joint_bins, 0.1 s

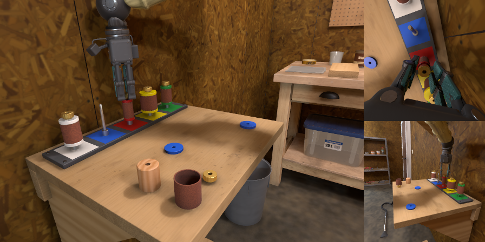R joints 120 34 37 65 -52 -72 -18, 928 -419 995, 1 0 -100, 52 -85 1, 35. Torso joints 603. Base. Camera 631 208 1165, 19 -91 -37, -98 -19 -4

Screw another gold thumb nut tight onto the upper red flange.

126 130 132 127 125 126 89 80 128 128 128 128
